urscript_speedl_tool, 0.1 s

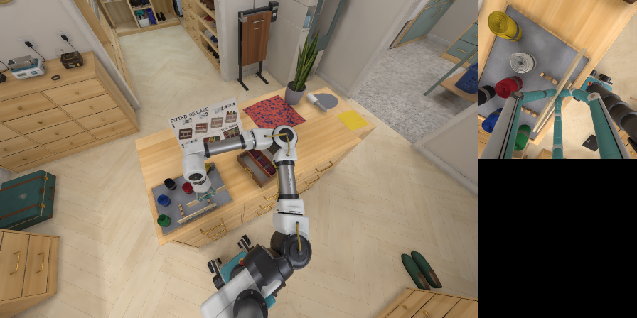R -162 808 274, -1 100 -1, 49 0 -87, 0, tips 0 -8 199, 4 4 199, -4 4 199. Camera 926, 0 85 52, 100 0 0

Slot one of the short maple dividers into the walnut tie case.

speedl(in_tool([0.233, -0.013, -0.008, 0.01, -0.03, -0.10]), a=5)
rq_move(232)
set_thumb([0.000, 0.000, 0.000])
set_index([0.000, 0.000, 0.000])
set_middle([0.000, 0.000, 0.000])
